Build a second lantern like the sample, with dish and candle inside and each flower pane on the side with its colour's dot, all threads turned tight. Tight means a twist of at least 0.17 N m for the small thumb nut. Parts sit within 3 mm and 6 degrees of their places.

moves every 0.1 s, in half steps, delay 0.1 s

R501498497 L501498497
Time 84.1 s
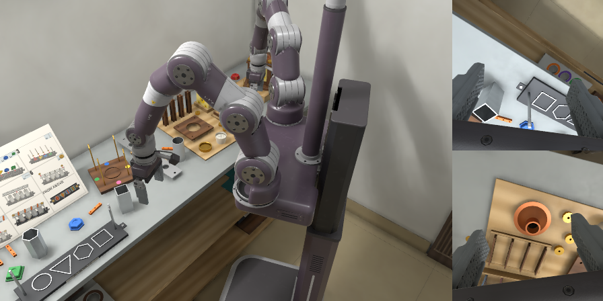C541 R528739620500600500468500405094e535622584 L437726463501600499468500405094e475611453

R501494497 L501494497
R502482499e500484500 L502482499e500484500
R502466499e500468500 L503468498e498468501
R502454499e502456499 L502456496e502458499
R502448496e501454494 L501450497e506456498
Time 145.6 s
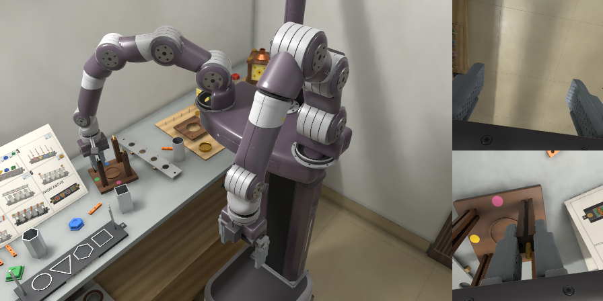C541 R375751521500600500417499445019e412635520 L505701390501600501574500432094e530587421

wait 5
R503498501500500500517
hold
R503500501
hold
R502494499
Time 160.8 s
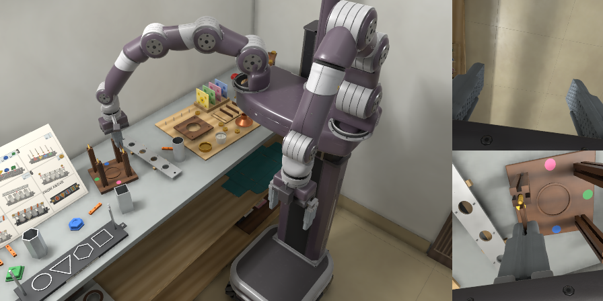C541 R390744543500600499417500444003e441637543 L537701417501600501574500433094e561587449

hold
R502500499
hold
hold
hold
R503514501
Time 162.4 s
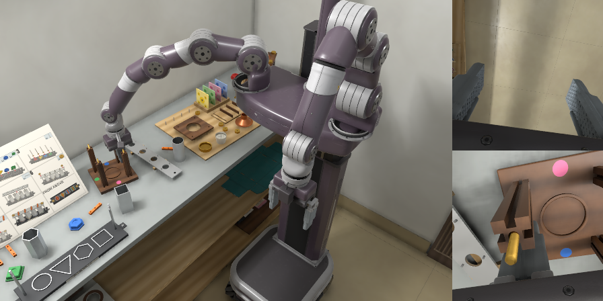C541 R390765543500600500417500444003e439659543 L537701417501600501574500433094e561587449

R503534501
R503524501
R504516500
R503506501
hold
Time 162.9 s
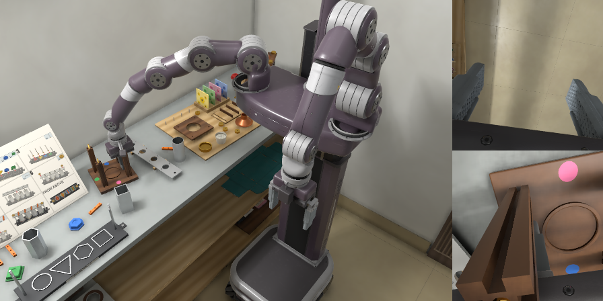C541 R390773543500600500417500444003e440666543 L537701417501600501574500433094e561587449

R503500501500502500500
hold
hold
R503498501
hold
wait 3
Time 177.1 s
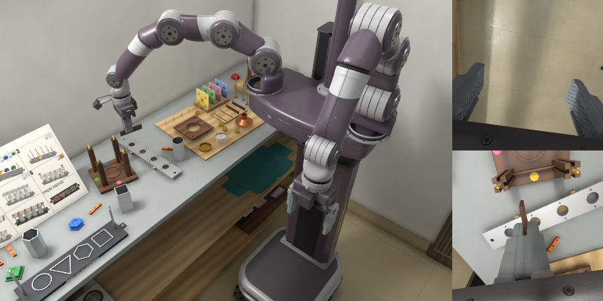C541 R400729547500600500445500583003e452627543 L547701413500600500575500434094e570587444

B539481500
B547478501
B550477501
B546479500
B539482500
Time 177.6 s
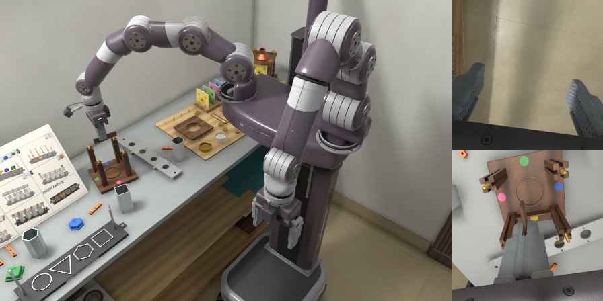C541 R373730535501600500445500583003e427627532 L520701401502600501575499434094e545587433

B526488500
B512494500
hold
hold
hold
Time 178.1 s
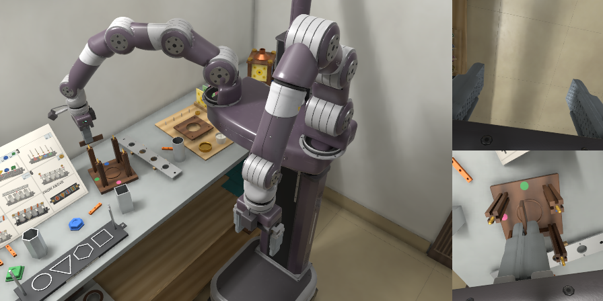C541 R368729533500600500445500583003e420626529 L515701399501600500575500434094e539586430

hold
hold
hold
hold
hold
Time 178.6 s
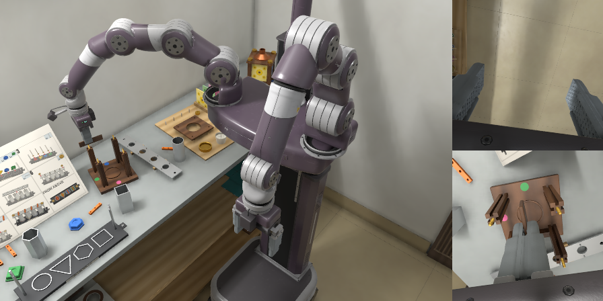C541 R367730532500600500445500583003e420627529 L514701398501600501575500434094e538587430

R508508521
R508520540
R509528556501500502500
R510532562502500504500
R512532548
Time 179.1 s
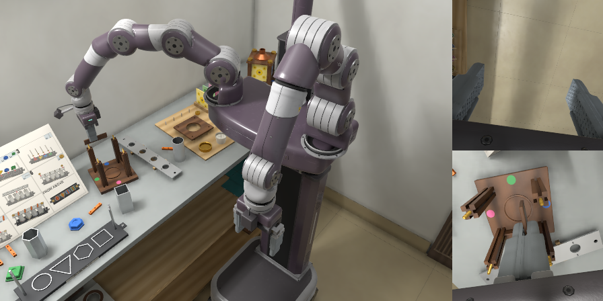C541 R369736544500600500445500583003e420631536 L514701398501600501575500434094e538587430

R509528529
R505524511
R502518504
R502508499 L502500499
hold
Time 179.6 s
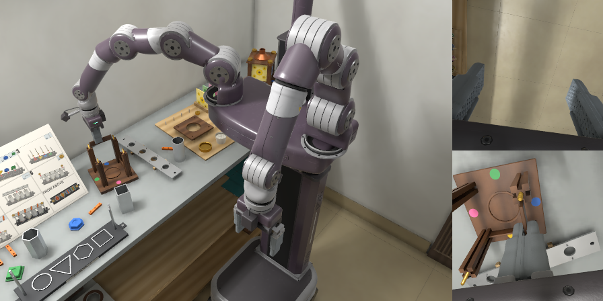C541 R369742547499600500445499583003e419636538 L514701398501600501575500434094e538587430

hold
hold
hold
R503498501
R504500503
R504504503501500502500
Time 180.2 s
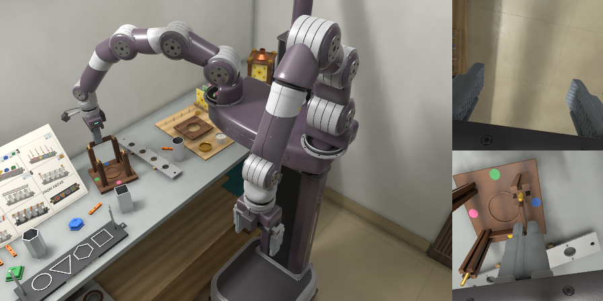C541 R370742548499600500445499583003e419636538 L514701398501600501575500434094e538587430

R503506501
R504504498
R504502498
R503502501
hold
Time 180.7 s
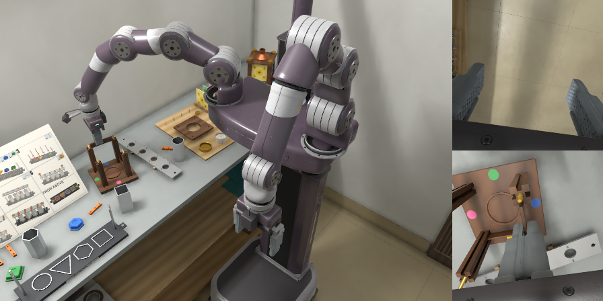C541 R370744548499600501445499583003e419637538 L514701398501600501575500434094e538587430

hold
hold
R502512499
R502530499
R502538499
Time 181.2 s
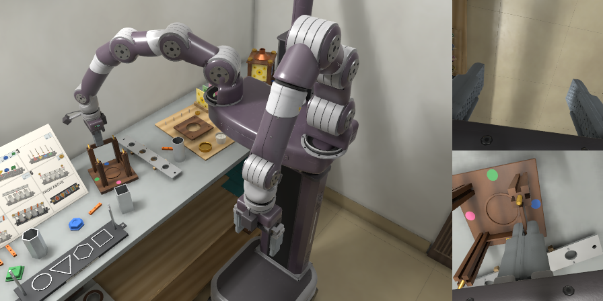C541 R370748548499600501445499583003e418640538 L514701398501600501575500434094e538587430

R503540501
R503538501
R503538501
R504538498
R502540499
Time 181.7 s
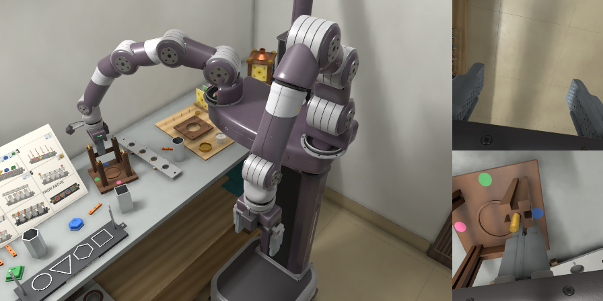C541 R370759548499600501445499583003e417651538 L514701398501600501575500434094e538587430

R502538499
R503540501
R503538501
R503532501
R504526500
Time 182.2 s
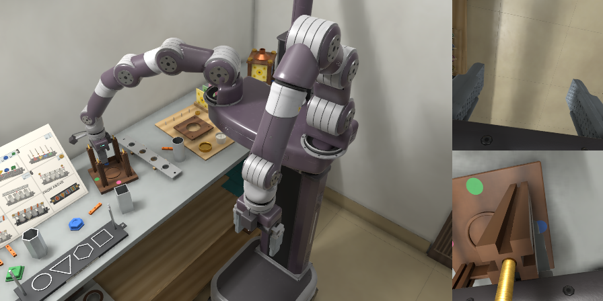C541 R369771548499600501445499583003e417663538 L514701398501600501575500434094e538587430

R502516499
R502506499
hold
hold
R503500501500500500513
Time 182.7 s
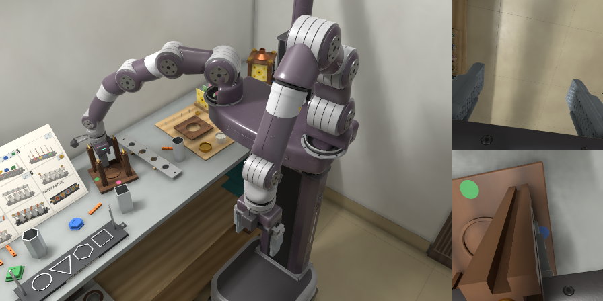C541 R369773548499600501445498583003e418665538 L514701398501600501575500434094e538587430

hold
hold
hold
R504486498
R504470498
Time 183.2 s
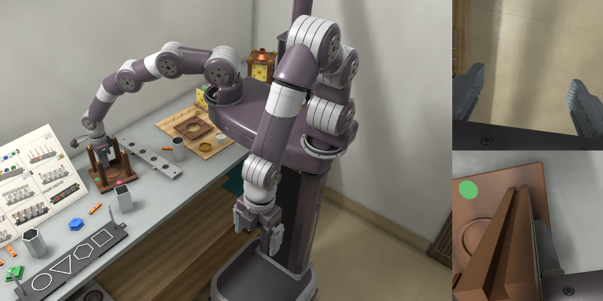C541 R369772548499600501445498583016e418664538 L514701398501600501575500434094e538587430

R503446501
R503420501
R503400501
R503390501
R510390506499496498500
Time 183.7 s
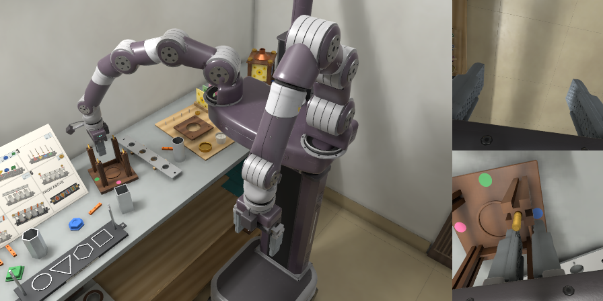C541 R369750548498600501445498583016e418642538 L514701398501600501575500434094e538587430

R521396516499490498500
R542420537499478498500
R571462564499464498500
R586488581501454497500
R592496585501452497500
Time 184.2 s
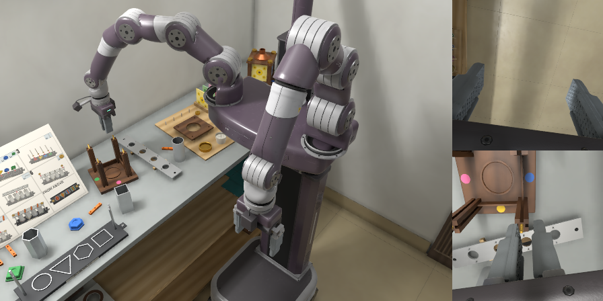C541 R383734561498600501425498566016e427623546 L514701398501600501575500434094e538587430

R590498581501452497500
R591498583501450497500
R591498583501452497500
R593498582501452497500
R591498583501452497500
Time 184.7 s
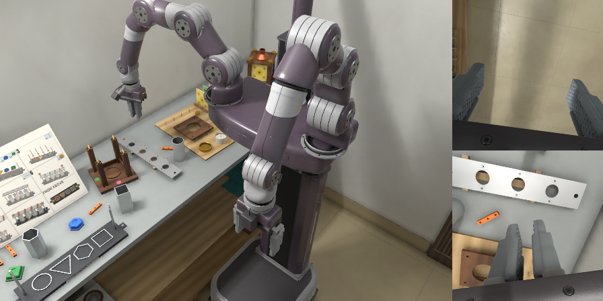C541 R408734583499600500403499526016e439618562 L514701398501600501575500434094e538587430

R589498584501452497500
R590500581501452497500
R590500581502452499500
R591498583502452499500
R589498584501452497500
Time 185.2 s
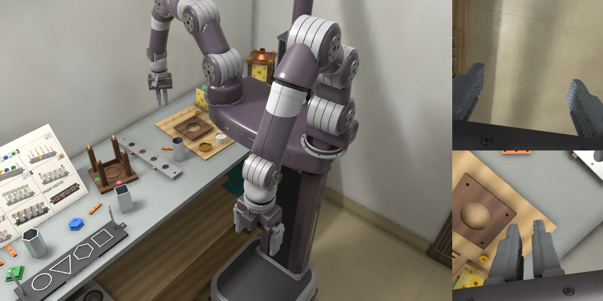C541 R432734606499600500402499480016e454617577 L514701398501600501575500434094e538587430

R590498585501450497500
R590500585502452499500
R586500578502454499500
R579498573502458499500
R564498560501466497500
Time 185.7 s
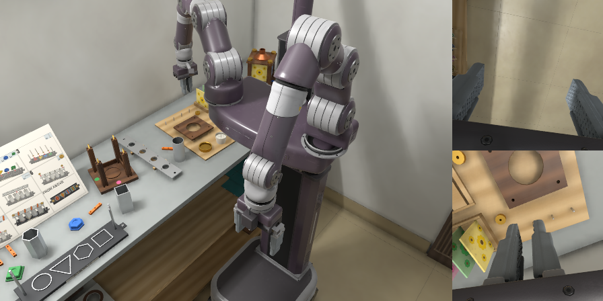C541 R455734628499600499420498440016e470621589 L514701399501600501575500434094e538587430

R548498544501474497500
R528500526502484499500
R511498510
hold
R503498496502500499500
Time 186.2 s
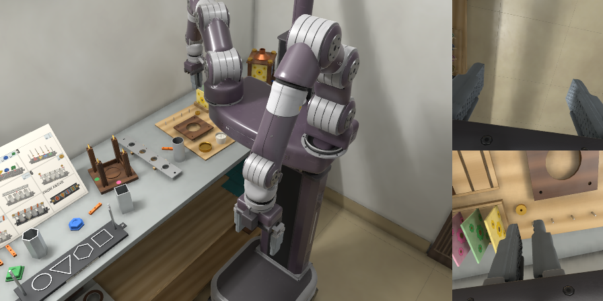C541 R462734635500600499429499430016e474623592 L514701399501600500575500434094e538587430

hold
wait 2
R499498498
R498498496
R498498496
hold
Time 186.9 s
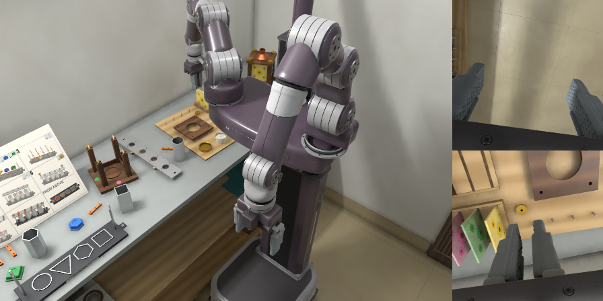C541 R462735634500600500429500430016e474623592 L514701399501600500575500434094e538587430

hold
hold
B497502500
B489509500
B477518500
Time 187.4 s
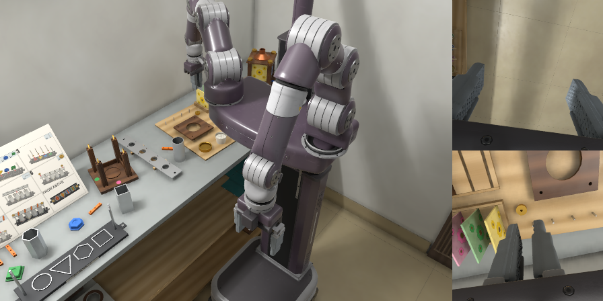C541 R463735634500600500429500430016e476623592 L515701399501600501575499434094e541587430

B466525500
L517496503 B459530499
B455534499
B456534500
B461530500
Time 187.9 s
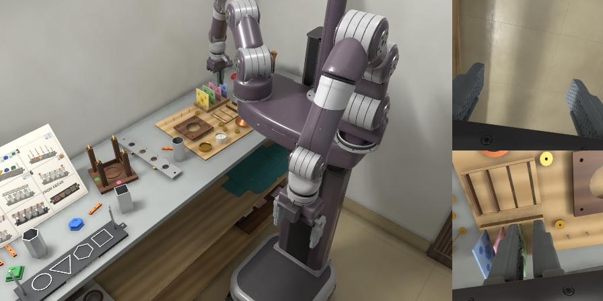C541 R492734641499600500428499430016e503623598 L545701405501600500575500434094e568587436

B468524499
B478516500
B490507500
hold
hold
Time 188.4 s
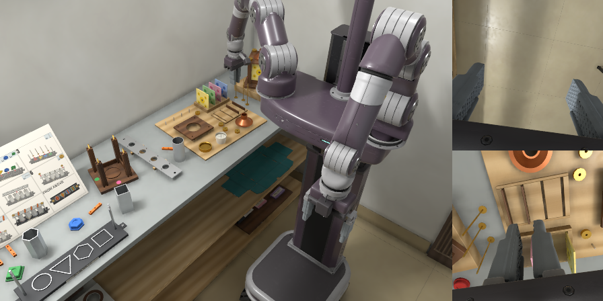C541 R504734643500600500428500430016e515623601 L556701407501600501575500434094e580587438

hold
hold
hold
hold
hold
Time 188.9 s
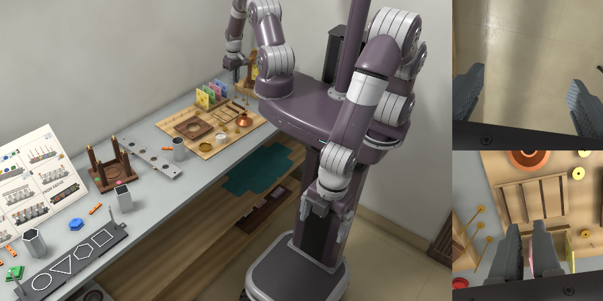C541 R504734643500600500428500430016e515623601 L556701407501600500575500434094e580587438

hold
hold
R501520497500500500503
R503544496
R503572496
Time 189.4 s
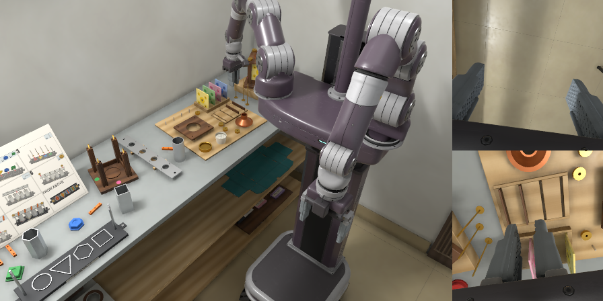C541 R504740643500600499428500430019e515627602 L556701407501600501575500434094e580587438

R504588498
R503590496
R501576497
R502558495
R503536496
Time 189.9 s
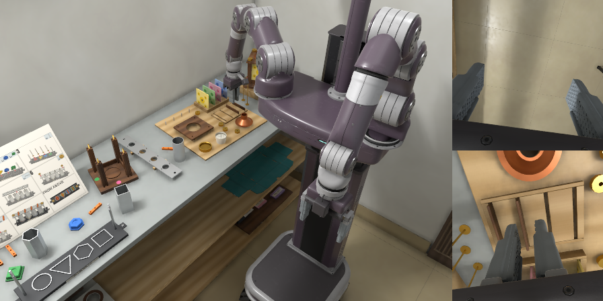C541 R504762643500600499428499430019e514646606 L555701407501600501575500434094e580587438

R502516499
hold
hold
R500512509
R498528519
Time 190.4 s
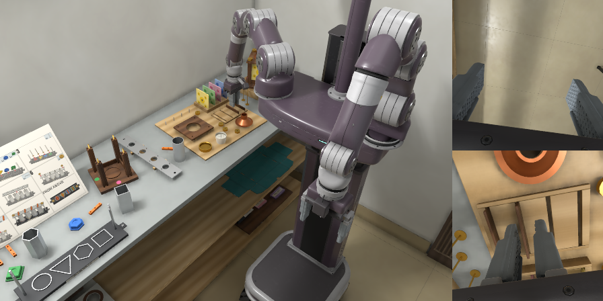C541 R504765643500600499428500430019e514650606 L556701407501600501575500434094e580587438

R498538519
R502540513
R503532505
R502522499
R501512497
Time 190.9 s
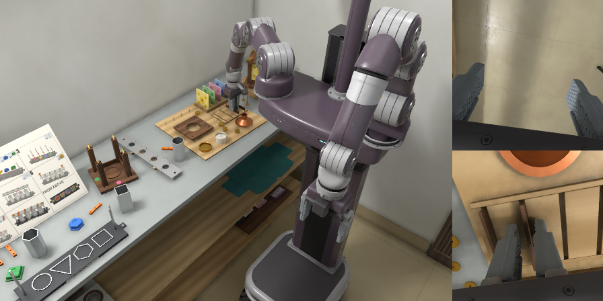C541 R504775647500600499428499430019e514662607 L556701407501600500575500434094e580587438

hold
hold
hold
R500498500502500499481
hold
hold
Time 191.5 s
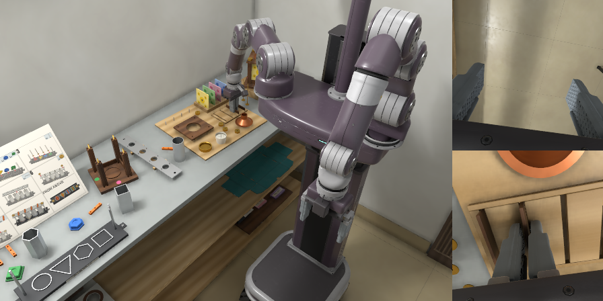C541 R504776647500600500428500430003e514662606 L556701407501600500575500434094e580587438

hold
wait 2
R501488497
R501472497
R501450497
R501426497
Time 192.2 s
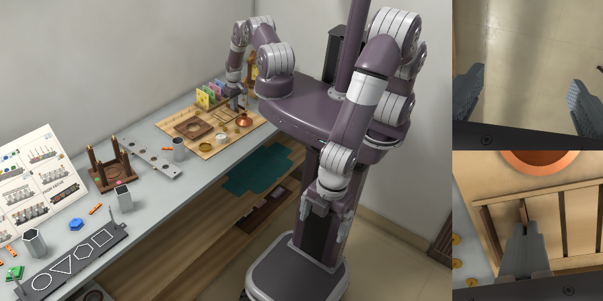C541 R504770647500600501428501430003e514656607 L555701407501600500575500434094e580587438

R501406497498500501500
R501398497
R501392497
R501390497
R489404481497502499500
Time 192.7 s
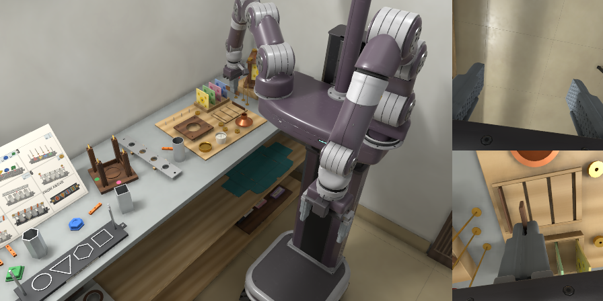C541 R504742647500600501428500430003e515631604 L556701407501600500575500434094e580587438

R468428453
R451456426497502499500
R440480409498504501500
R435492403498506501500
R435496403
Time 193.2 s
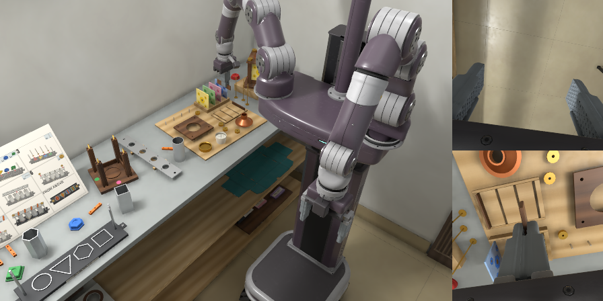C541 R490731627500600501426501433003e506616592 L555701407501600500575500434094e580587438

R435498403498504501500
R435496403498504501500
R435496403498504501500
R434496401498504501500
R434496401498504501500
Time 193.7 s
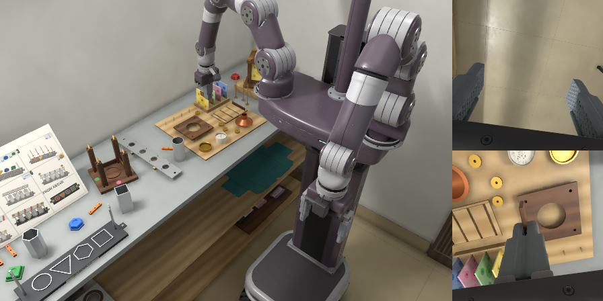C541 R472731601501600501423501436003e493611578 L555701407501600500575500434094e580587438

R434498401498506501500
R436498404
R436496404498504501500
R436496404498504501500
R435498403497504504500
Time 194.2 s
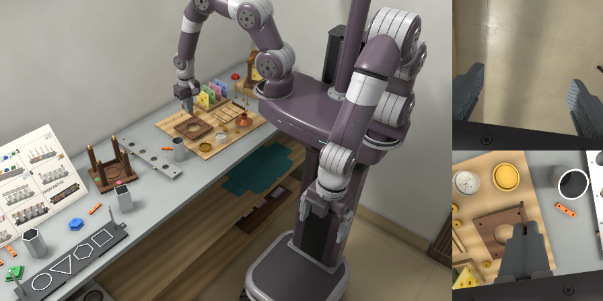C541 R453730575501600501421502439003e481611560 L555701407501600500575500434094e580587438

R434498401497504504500
R436496404498504501500
R435496403498504501500
R435496403498506501500
R439496410
